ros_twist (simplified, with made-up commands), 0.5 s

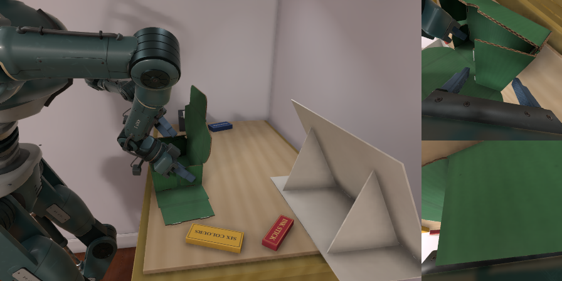R 447 -71 827, 73 -3 -68, 4 100 1, 2. L 419 109 890, 56 -44 -70, -1 84 -54, 94. Base. Camera 321 -760 1237, 24 89 -39, 96 -27 0

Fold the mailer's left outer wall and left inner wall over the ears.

right_twist: {linear: {x: 0.000, y: 0.000, z: 0.000}, angular: {x: 0.00, y: 0.00, z: 0.00}}
right_gripper: {position: 0.000}
left_twist: {linear: {x: -0.004, y: 0.011, z: 0.010}, angular: {x: -0.29, y: -0.01, z: -0.01}}
left_gripper: {position: 0.094}
cmd_vel: {linear: {x: 0.000, y: -0.001}, angular: {z: -0.001}}
